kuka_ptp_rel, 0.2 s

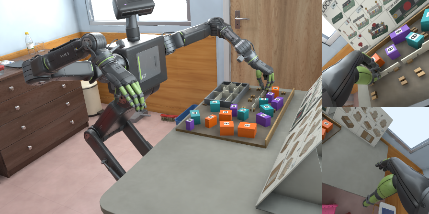R joints 34 107 -8 110 102 -74 18, 377 -441 251, 0 0 -100, 100 0 0, 96, tips 15 -12 123, 21 106 124, 4 106 125, -13 107 122, -28 104 102. L joints 111 63 -120 105 61 -52 61, 547 328 53, 6 1 -100, -99 -11 -6, 0, tips 15 -39 125, 24 -55 126, 6 -55 126, -10 -40 66, -22 -39 59. Torso joints 339. Camera 1075 -1122 658, -58 70 -41, 79 60 -10

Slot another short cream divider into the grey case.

L: PTP_REL {A1 0.02, A2 0.05, A3 0.03, A4 0.00, A5 0.06, A6 -0.02, A7 -0.09}
L: GRIP(0.0)
L: SET_thumb({thumb_x 0.5, thumb_y -4.3, thumb_z -2.4})
L: SET_index({index_x -0.7, index_y -0.8, index_z -1.0})
L: SET_middle({middle_x 0.1, middle_y -0.6, middle_z -1.4})
L: SET_ring({ring_x 0.0, ring_y 0.0, ring_z -1.1})
